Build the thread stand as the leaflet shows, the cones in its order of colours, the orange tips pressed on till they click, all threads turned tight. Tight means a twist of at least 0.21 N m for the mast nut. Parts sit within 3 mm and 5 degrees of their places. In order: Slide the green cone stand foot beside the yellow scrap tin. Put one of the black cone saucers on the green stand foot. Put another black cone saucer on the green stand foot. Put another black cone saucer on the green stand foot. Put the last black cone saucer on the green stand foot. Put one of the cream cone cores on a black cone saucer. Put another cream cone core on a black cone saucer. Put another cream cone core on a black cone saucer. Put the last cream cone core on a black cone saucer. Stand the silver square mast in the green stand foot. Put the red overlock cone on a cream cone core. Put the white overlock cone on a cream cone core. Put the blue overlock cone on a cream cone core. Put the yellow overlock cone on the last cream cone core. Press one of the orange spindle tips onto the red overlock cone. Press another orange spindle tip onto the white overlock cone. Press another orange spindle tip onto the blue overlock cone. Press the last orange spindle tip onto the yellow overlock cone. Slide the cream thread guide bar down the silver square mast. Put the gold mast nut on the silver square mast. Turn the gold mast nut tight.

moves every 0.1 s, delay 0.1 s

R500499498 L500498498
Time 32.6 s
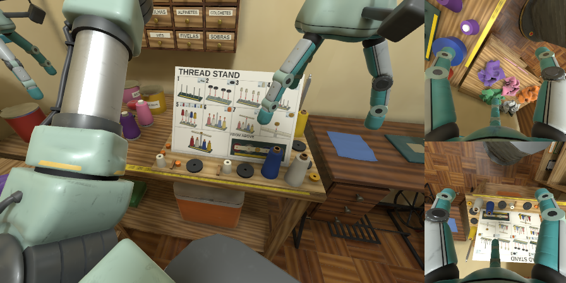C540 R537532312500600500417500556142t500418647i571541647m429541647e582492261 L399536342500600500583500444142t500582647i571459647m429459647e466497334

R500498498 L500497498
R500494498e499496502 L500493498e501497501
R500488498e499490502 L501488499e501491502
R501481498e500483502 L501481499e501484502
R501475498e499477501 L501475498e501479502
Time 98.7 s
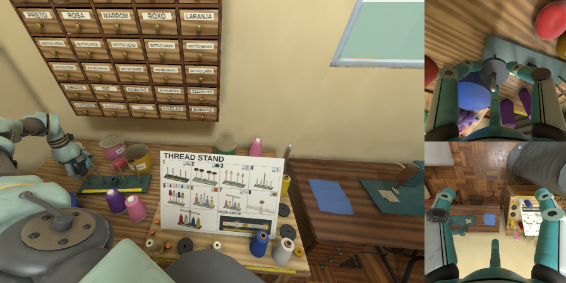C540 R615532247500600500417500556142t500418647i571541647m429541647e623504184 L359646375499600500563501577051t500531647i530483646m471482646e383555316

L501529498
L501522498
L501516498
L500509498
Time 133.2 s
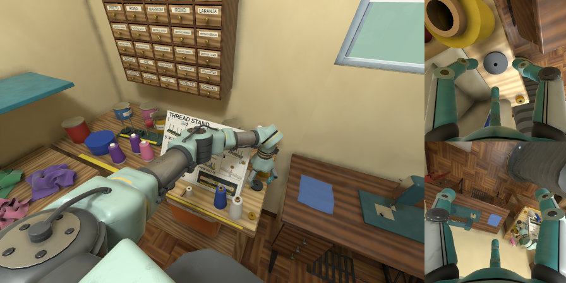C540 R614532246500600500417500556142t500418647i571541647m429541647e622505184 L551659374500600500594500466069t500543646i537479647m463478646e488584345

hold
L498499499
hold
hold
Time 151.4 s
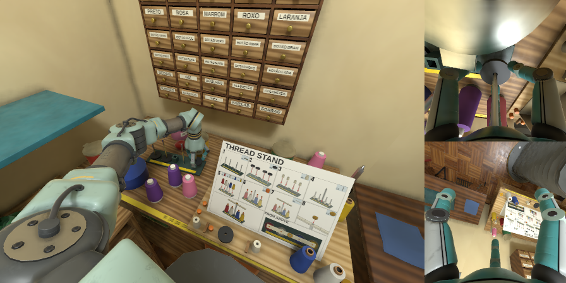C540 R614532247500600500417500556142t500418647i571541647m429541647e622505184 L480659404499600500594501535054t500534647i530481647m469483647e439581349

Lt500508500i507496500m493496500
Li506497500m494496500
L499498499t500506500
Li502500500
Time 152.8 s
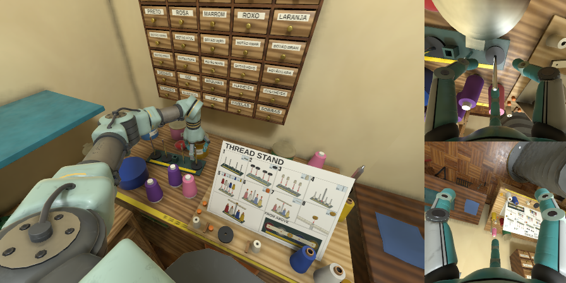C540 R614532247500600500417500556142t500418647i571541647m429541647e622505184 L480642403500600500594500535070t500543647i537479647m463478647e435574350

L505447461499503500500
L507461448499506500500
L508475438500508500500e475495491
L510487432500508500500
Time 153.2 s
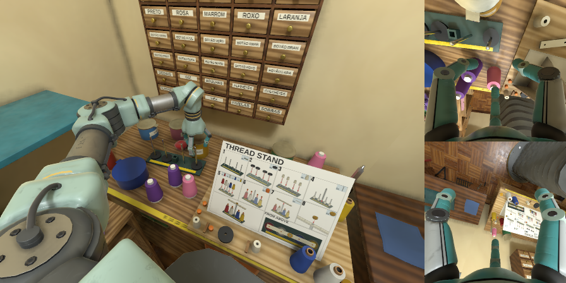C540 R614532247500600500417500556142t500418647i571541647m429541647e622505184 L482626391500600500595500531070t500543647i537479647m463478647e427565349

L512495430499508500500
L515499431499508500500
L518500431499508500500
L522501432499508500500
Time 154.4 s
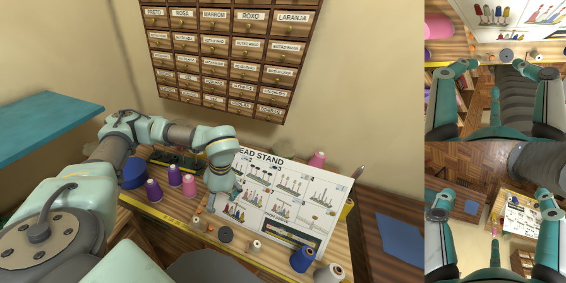C540 R614533247500600500417500556142t500418647i571541647m429541647e622505184 L508630327500600500600500504070t500543647i537479647m463478647e443576352

L516556473
L509559484
L503557492
L500549496
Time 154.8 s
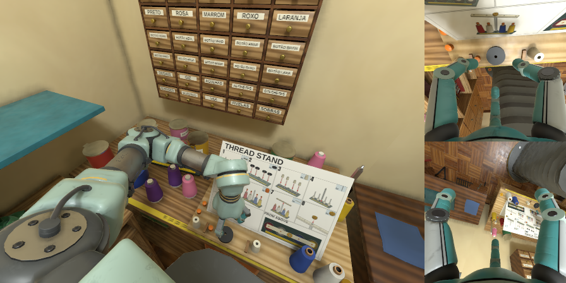C540 R614533247500600500417500556142t500418647i571541647m429541647e622505184 L513647321500600500600500502070t500543647i537479647m463478647e448586350

L499539498
L499526499500501500500
L499514499
hold
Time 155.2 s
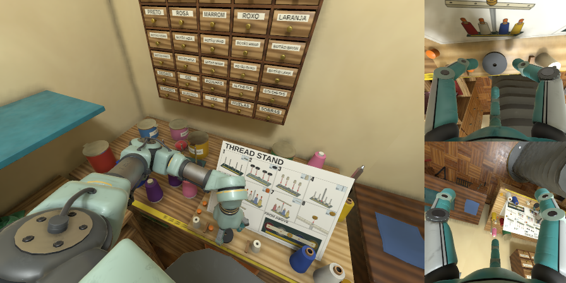C540 R614533247500600500417500556142t500418647i571541647m429541647e622505184 L513659320500600500600500502070t500543647i537479647m463478647e448594346

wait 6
L499499500
hold
L499499501
hold
hold
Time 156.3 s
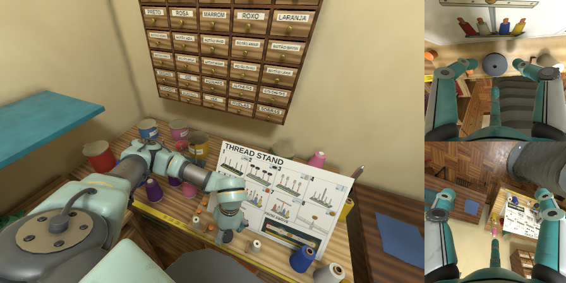C540 R614533247500600500417500556142t500418647i571541647m429541647e622505184 L513660320500600500600500501070t500543647i537479647m463478647e448594346

hold
L499499499
L499501499
L498504499
L498506499
L498507499
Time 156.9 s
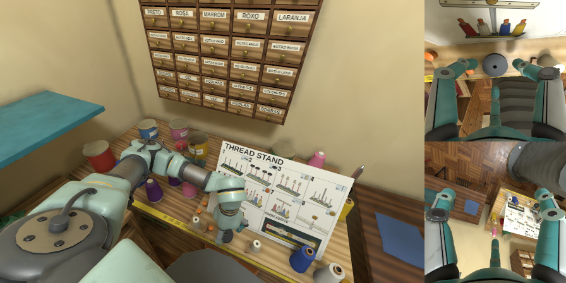C540 R614533247500600500417500556142t500418647i571541647m429541647e622505184 L513661320500600500600500501070t500543647i537479647m463478647e448595346

L498507500
L498507500500500499500
L499506500
L499506499
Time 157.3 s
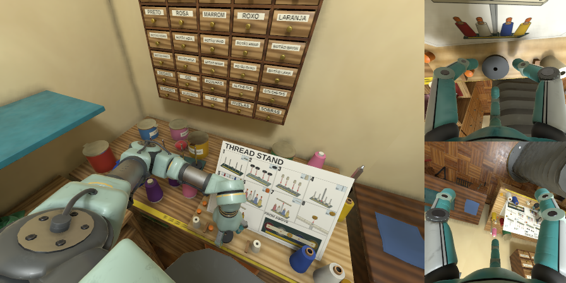C540 R614533247500600500417500556142t500418647i571541647m429541647e622505184 L512663320500600500600500501070t500543647i537479647m463478647e447596345

L499506499
L499507499
L499507499
L499507499
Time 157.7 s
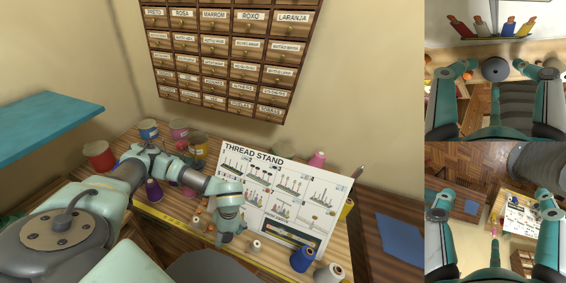C540 R614533247500600500417500556142t500418647i571541647m429541647e622505184 L512666320500600500600500501070t500543647i537479647m463478647e447597344

L499506500
L499506500
L499504500
L499498499
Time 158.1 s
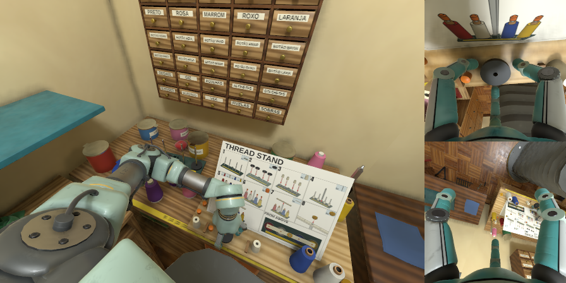C540 R614533247500600500417500556142t500418647i571541647m429541647e622505184 L512668320500600500600500501070t500543647i536478646m463478647e447598344

hold
Li502500501
hold
hold
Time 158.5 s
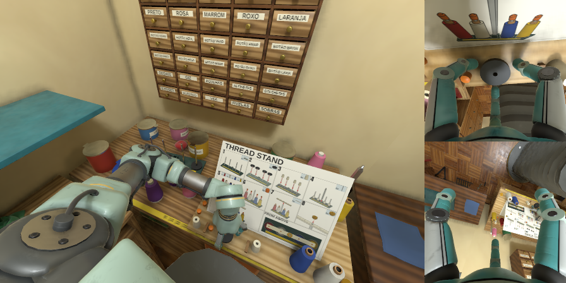C540 R614533247500600500417500556142t500418647i571541647m429541647e622505184 L512668320500600500600500501070t500543647i537478647m463478647e447598344

hold
Lt500495500i496503500m504503500
hold
Lt500494500i495503500m504503500
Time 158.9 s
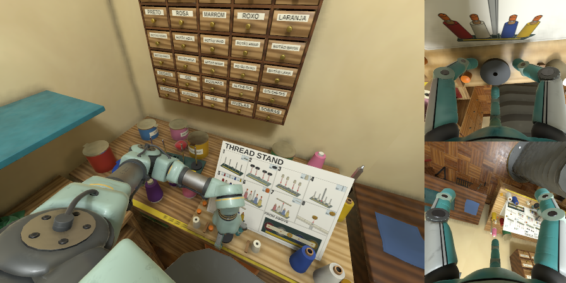C540 R614533247500600500417500556142t500418647i571541647m429541647e622505184 L512667320500600500600500501070t500543647i537479647m463479647e447598344

Lt500494500i495503500m505502500
Lt500494500i495502500m505502500
Lt500494500i495503500m505502500
Lt500494500i495503500m505503500
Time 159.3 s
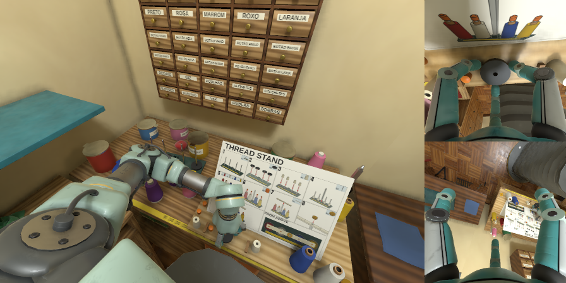C540 R614533247500600500417500556142t500418647i571541647m429541647e622505184 L512667320500600500600500501056t500535647i532482647m468482647e447598344

Lt500499500i495503500m500501500
Lt500496498i495503498m504503498
Lt500493497i491505497m509506497
Lt500491497
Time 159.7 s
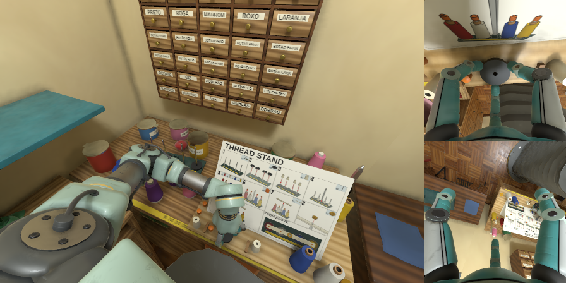C540 R614533247500600500417500556142t500418647i571541647m429541647e622505184 L512667320500600500600500501052t500533647i529483647m470482647e447598344

Lt500492498i492505497
hold
Lm509505497
hold
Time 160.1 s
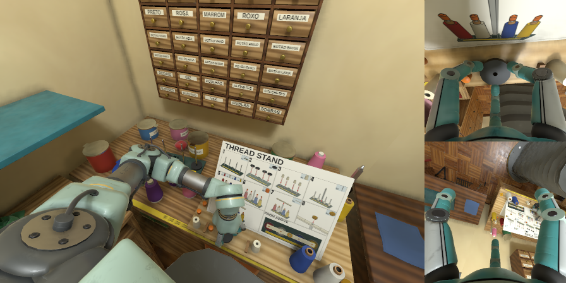C540 R614533247500600500417500556142t500418647i571541647m429541647e622505184 L512667320500600500600500501051t500533647i528483647m470483647e447598344

hold
L498486500
L498472500
L496454503
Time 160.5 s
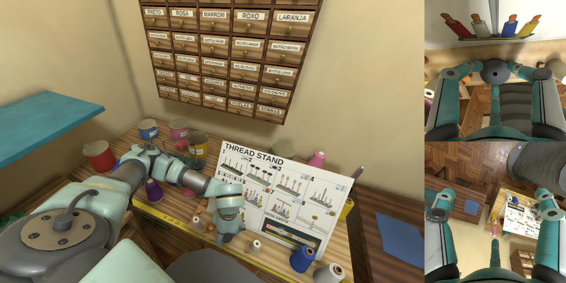C540 R614533247500600500417500556142t500418647i571541647m429541647e622505184 L512666320500600500600500501051t500533647i529483647m471482646e447598344

L492444507
L484440517
L476443527
L467453537
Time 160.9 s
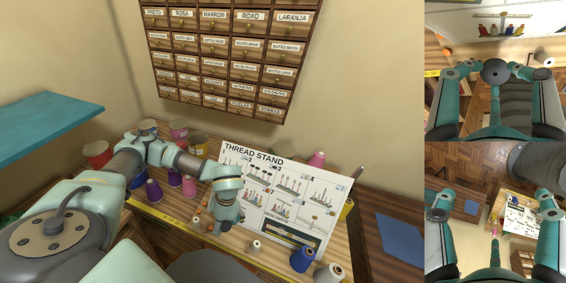C540 R614533247500600500417500556142t500418647i571541647m429541647e622505184 L509649324501600500600499501051t500533647i529483647m471482646e444588348

L460465545
L456476551
L454483554
L455487556
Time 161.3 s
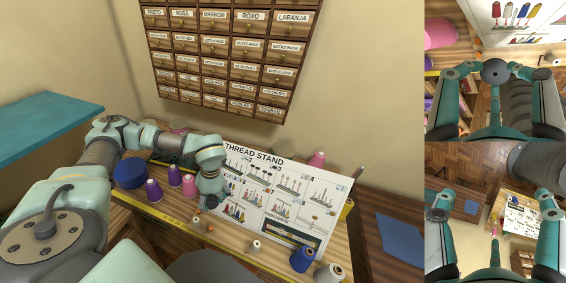C540 R614533247500600500417500556142t500418647i571541647m429541647e622505184 L497637338501600500600499501051t500533647i529483646m471482646e430576348

L457489558
L460489560
L462489561501500501500
L465489563
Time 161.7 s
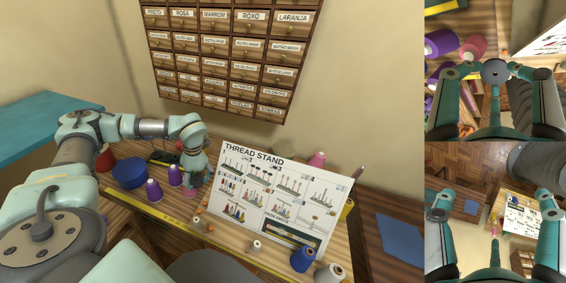C540 R614532247500600500417500556142t500418647i571541647m429541647e622505184 L484634357500600499600500501051t500532647i529483646m471482646e416569344

L468489564i492506498m508506498
L471489566
L474489567
L476489567
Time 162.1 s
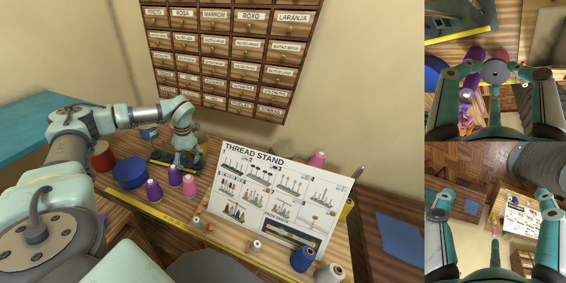C540 R614532247500600500417500556142t500418647i571541647m429541647e622505184 L473631379500600500600500501051t500533647i529484647m470483647e413565343

L477490566
L479490562
L481493554
L487501539
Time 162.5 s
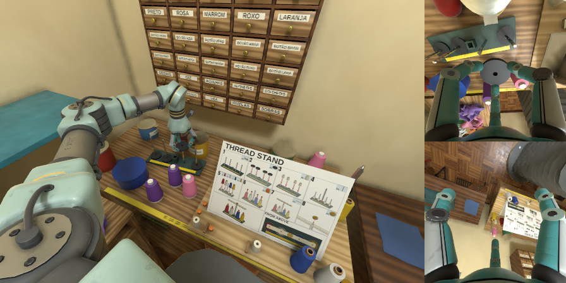C540 R614532247500600500417500556142t500418647i571541647m429541647e622505184 L466628400500600499600500501051t500533647i529484647m470483647e419563346

L492509523
L496511509
hold
hold
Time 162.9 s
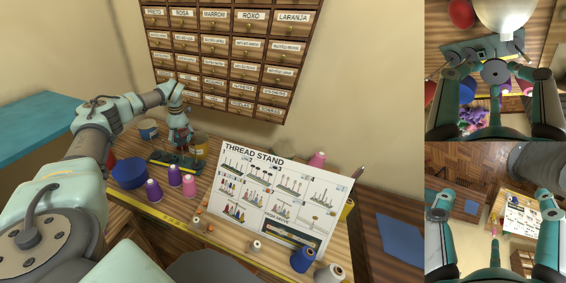C540 R614532247500600500417500556142t500418647i571541647m429541647e622505184 L463631409500600500600500501051t500533647i529484647m470483647e426564349

L500499499
hold
hold
hold
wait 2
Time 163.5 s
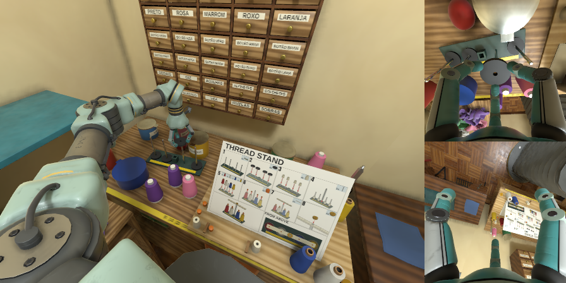C540 R614532247500600500417500556142t500418647i571541647m429541647e622505184 L463631409500600500600500501051t500533647i529484647m470483647e426565349

L501498498
L501498497
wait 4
L501500498
L501502498501500499500
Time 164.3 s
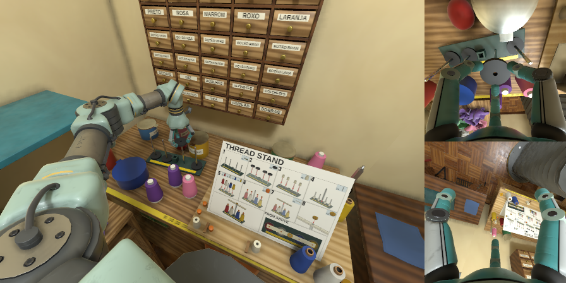C540 R614532247500600500417500556142t500418647i571541647m429541647e622505184 L463631409500600500600500501051t500533647i529484647m470483647e426564349

L502504498
L501505499i493506497
L500506499
L500506499
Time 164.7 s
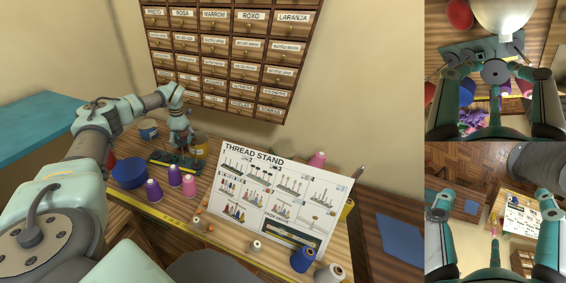C540 R614532247500600500417500556142t500418647i571541647m429541647e622505184 L464633408500600501600500501051t500533647i529484647m470483647e426565349

hold
hold
L500500498
L500499498
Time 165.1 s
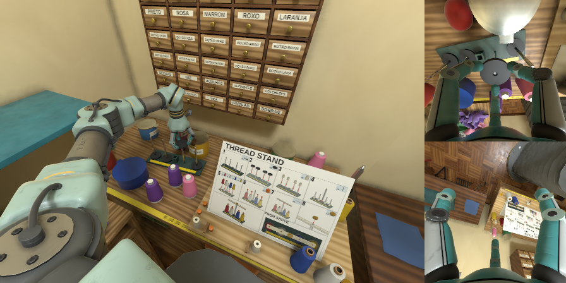C540 R614532247500600500417500556142t500418647i571541647m429541647e622505184 L464635409500600501600499501051t500533647i529484646m470483647e426566349

hold
hold
L500507498
L500516498
L500527498
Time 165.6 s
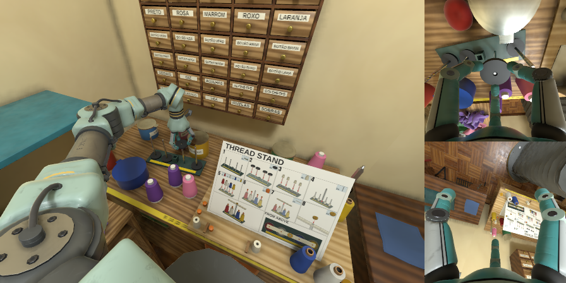C540 R614532247500600500417500556142t500418647i571541647m429541647e622505184 L464635409501600501600499501051t500533647i529484646m471483647e426567348

L501533499
L500536499
L500536499
L500533498
